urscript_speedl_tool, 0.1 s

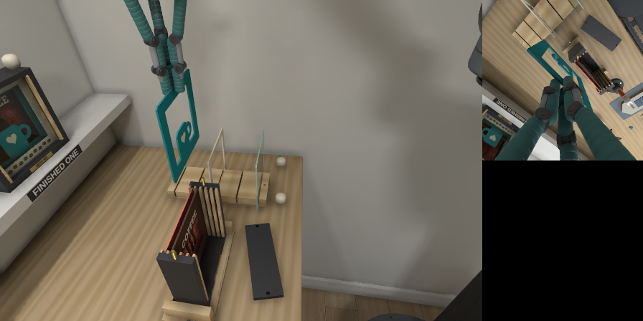R -118 182 416, -3 100 1, 99 3 -17, 7. Base. Camera 547, -3 64 77, 100 5 0

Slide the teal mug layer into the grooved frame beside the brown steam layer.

speedl(in_tool([-0.208, 0.052, 0.009, -0.15, 0.01, 0.01]), a=5)
rq_move(255)
set_base([0.000, 0.000, 0.00])
